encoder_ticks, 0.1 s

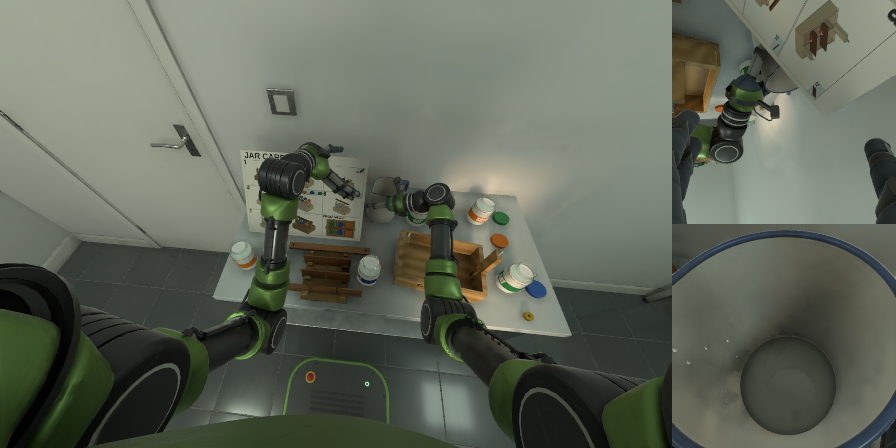R joints 3 22 79 57 -87 46, 715 -112 81, 65 33 -69, 46 -89 1, 126, tips 0 -75 146, 12 74 146, -12 74 147. L joints -11 15 127 6 -70 -135, 613 32 308, 44 -64 -63, 90 33 29, 126, tips 0 75 145, 12 -74 147, -12 -74 147. Torso joints 634. Base. Head 6 55. Camera 106 7 788, 56 6 -82, 10 -99 0
2083,2302,2951,2692,1054,2576,126,0,-75,146,12,74,146,-12,74,147,1927,2219,3493,2120,1256,511,126,0,75,145,12,-74,147,-12,-74,147,634,0,0,2048,2114,2678

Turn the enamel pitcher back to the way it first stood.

2102,2266,3063,2697,998,2628,126,0,-76,145,12,73,147,-12,74,147,1926,2219,3494,2120,1256,512,126,0,75,145,12,-74,147,-12,-74,147,634,0,0,2048,2114,2678
